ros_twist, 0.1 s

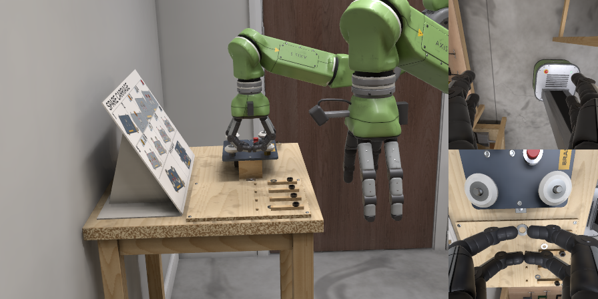R 545 -182 906, 0 1 -100, -100 2 0, 10, tips 18 -14 131, 18 13 130, -18 8 128, -18 -7 128. L 386 364 1009, 0 0 -100, 0 -100 0, 126, tips 18 74 147, 18 -74 147, -18 -74 147, -18 74 147. Base. Camera 584 1164 1336, 2 -95 -30, -100 -1 -5

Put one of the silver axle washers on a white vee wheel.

right_twist: {linear: {x: 0.063, y: -0.203, z: 0.010}, angular: {x: 0.00, y: 0.00, z: 0.00}}
right_gripper: {position: 0.000}
right_thumb: {thumb_x: 0.000, thumb_y: 0.000, thumb_z: 0.000}
right_index: {index_x: 0.000, index_y: 0.000, index_z: 0.000}
right_middle: {middle_x: 0.000, middle_y: 0.000, middle_z: 0.000}
right_ring: {ring_x: 0.000, ring_y: 0.000, ring_z: 0.000}
left_twist: {linear: {x: 0.000, y: 0.000, z: 0.000}, angular: {x: 0.00, y: 0.00, z: 0.00}}
left_gripper: {position: 0.126}
left_thumb: {thumb_x: 0.000, thumb_y: 0.000, thumb_z: 0.000}
left_index: {index_x: 0.000, index_y: 0.000, index_z: 0.000}
left_middle: {middle_x: 0.000, middle_y: 0.000, middle_z: 0.000}
left_ring: {ring_x: 0.000, ring_y: 0.000, ring_z: 0.000}
cmd_vel: {linear: {x: 0.000, y: 0.000}, angular: {z: 0.00}}
